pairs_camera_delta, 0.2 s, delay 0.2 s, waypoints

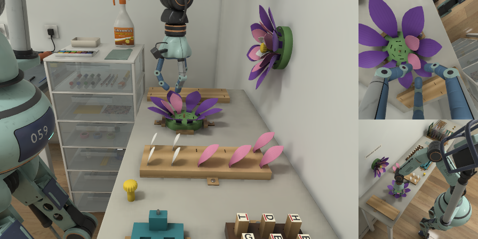R -15 -101 809, -3 89 45, -45 -41 79, 29, tips 0 -23 146, 19 12 147, -19 12 146. Base. Camera 365, 3 -90 -44

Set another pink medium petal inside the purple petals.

position x=+38 y=+10 z=-49 rotation rx=-0.7 ry=+23.6 rz=+11.6 grip=+4 thumb thumb_x=+0 thumb_y=-2 thumb_z=+0 index index_x=+2 index_y=+1 index_z=+0 middle middle_x=-2 middle_y=+1 middle_z=+0 | base forward=+0 left=+0 turn_left=+0.0
